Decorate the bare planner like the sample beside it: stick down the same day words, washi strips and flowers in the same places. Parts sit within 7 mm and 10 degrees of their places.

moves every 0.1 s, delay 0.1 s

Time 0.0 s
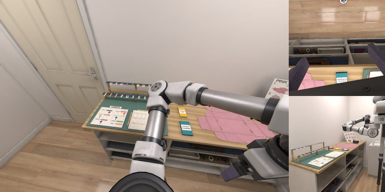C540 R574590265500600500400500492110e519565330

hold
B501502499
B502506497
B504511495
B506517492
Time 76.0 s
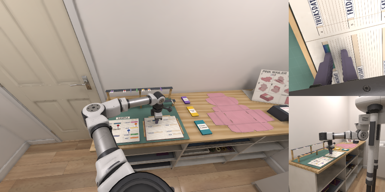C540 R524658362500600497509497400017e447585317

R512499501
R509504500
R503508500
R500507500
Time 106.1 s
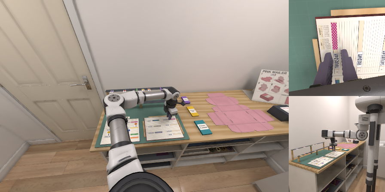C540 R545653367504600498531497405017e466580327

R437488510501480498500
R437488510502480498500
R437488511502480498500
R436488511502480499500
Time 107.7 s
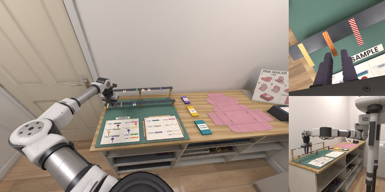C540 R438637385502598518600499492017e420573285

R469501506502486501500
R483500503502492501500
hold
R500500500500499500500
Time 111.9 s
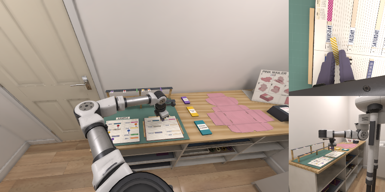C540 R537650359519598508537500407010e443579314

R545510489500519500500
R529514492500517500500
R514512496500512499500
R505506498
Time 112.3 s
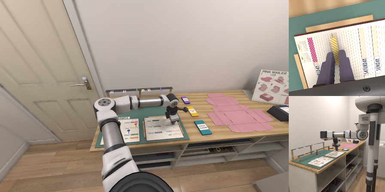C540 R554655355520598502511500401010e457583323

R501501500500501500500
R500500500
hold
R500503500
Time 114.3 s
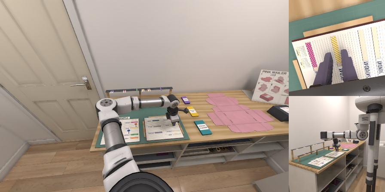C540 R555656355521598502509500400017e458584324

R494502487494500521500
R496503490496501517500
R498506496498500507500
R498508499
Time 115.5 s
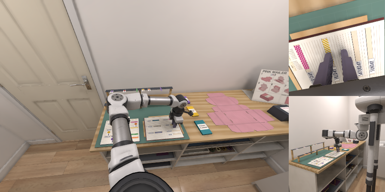C540 R556657352500600496509496400017e470580329

R504508501
R500506500
R500504500
R501500500
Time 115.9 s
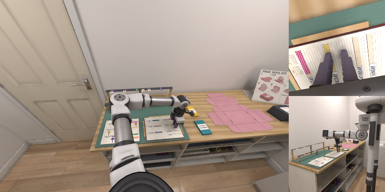C539 R557658353500600497509497400017e472581329

R503496500
R509496501
R512498501
R509504501
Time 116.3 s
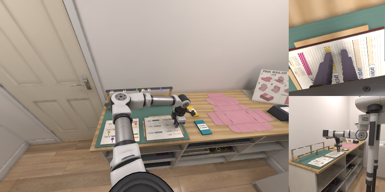C540 R560657353500600497509496400017e474580330

R503508501
R500507500
hold
hold
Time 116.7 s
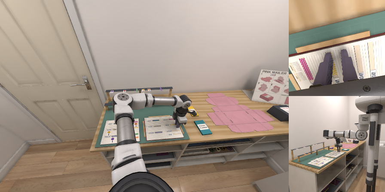C539 R561658353500600497509497400017e475581331

R499497500
R498490501499499500500
R489485510500490499500
R478484520501480498500
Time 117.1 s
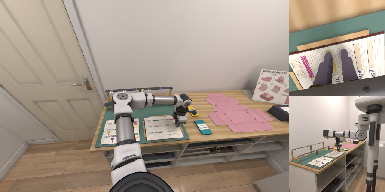C540 R560655353500600496511496401017e475580330

R465482530501476497500
R458480537501475497500
R455478540502475497500
R455478541502475497500
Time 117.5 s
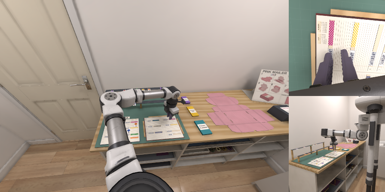C540 R545648366505600499544497410017e464576326

R454479541502475498500
R454478541503475498500
R454477541503475499500
R454477540503475499500
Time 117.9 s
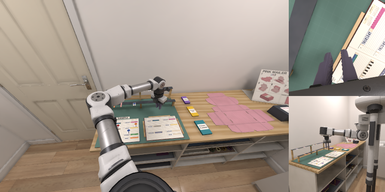C540 R526638383508599506573498432017e454572321

R455476540503475499500
R454476541503475499500
R454476541503476499500
R454478540504476500500
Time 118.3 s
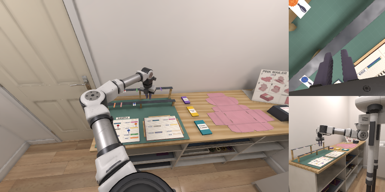C540 R504627402506599513594498467017e451568318

R456483539504475501500
R459490536503475501500
R467497529503478501500
R476500521503482501500
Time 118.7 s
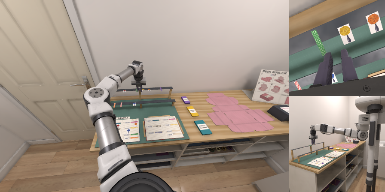C540 R489621416501598518600499497017e455566320

R488501511502490501500
R496501504
hold
R500501500500500500500
hold
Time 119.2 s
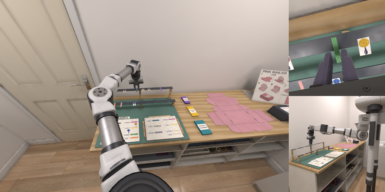C540 R484622420498598520600500510017e457567321

R500506499
R500511499500501500497
R500511500
R500506501
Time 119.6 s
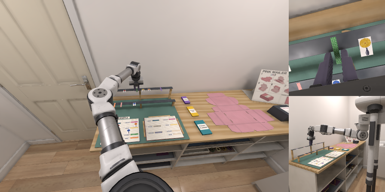C540 R484625420498598520600500509017e457568321

hold
R500500500500500500497
hold
R500500500500500500497
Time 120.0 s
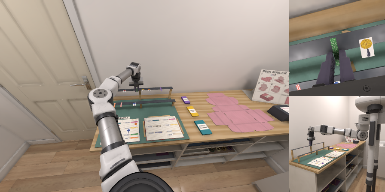C540 R484625420498598520600500509011e457568322

hold
R500499500
R500494499
R502490496500502500500
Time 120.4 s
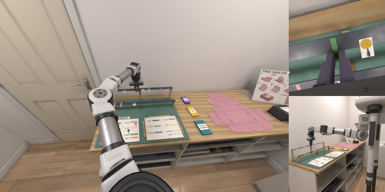C540 R484625420498598520600500509010e457568321

R511495487500510500500
R522505476500519500500
R533514465500524500500
R541518457500525500500
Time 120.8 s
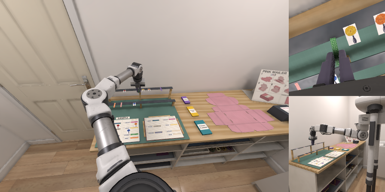C540 R490625413501598520600500491010e453567319

R545520453500525499500
R545520452500525499500
R544519452500525499500
R545518452500525500500
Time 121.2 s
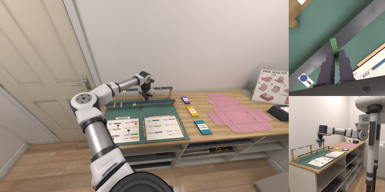C540 R508633394509598519590500456010e445568314

R545518452500525500500e499511501
R546518452499525500500
R545517452499525499500
R545516451500525499500
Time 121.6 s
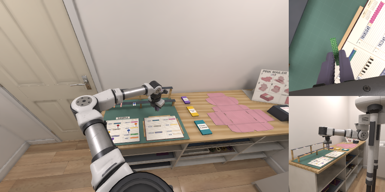C540 R527640374515598514568500427010e444572314

R544516451500524500500
R543516452500524500500
R541516455499525500500
R537516460499524499500
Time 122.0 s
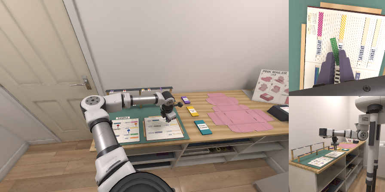C540 R546647353519598508539500408010e449575318

R526517471500522499500
R515516483500518500500
R506510493500510500500
R502504498
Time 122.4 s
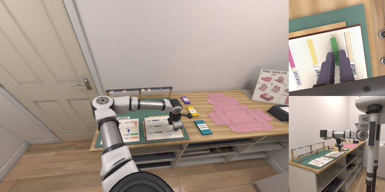C540 R556654343520598502510500401010e456579322

hold
R500500501500500500500
hold
R500501500
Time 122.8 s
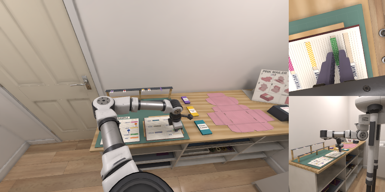C540 R556654343521598502509500400010e456580322

R500504500
R500508500
R500508500
R500504500500500500507
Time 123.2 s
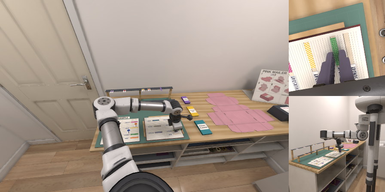C540 R556657342521598502509500400010e456581323

R500501500
hold
hold
hold
hold
